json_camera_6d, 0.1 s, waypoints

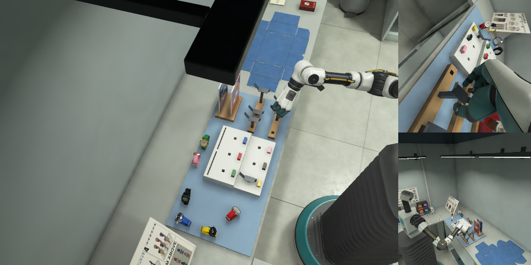R 370 -97 1513, -25 37 89, -35 82 -44, 22, tips 15 21 124, 15 73 125, 7 43 74, -10 40 66, -21 39 60. Base. Camera 1397, -7 -49 -87
{"arm": {"position": [0.370, -0.097, 1.513], "rotation": [0.900, 0.428, 0.080, -0.353, 0.825, -0.442], "gripper": 0.022, "thumb": [0.015, 0.021, 0.124], "index": [0.015, 0.073, 0.125], "middle": [0.007, 0.043, 0.074], "ring": [-0.010, 0.040, 0.066], "little": [-0.021, 0.039, 0.060]}, "base": [0.000, 0.000, 0.000]}

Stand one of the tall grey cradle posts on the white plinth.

{"arm": {"position": [0.371, -0.089, 1.528], "rotation": [0.900, 0.428, 0.080, -0.353, 0.825, -0.441], "gripper": 0.023, "thumb": [0.016, 0.021, 0.124], "index": [0.015, 0.074, 0.124], "middle": [0.007, 0.043, 0.074], "ring": [-0.010, 0.040, 0.065], "little": [-0.021, 0.039, 0.060]}, "base": [0.000, 0.000, 0.000]}
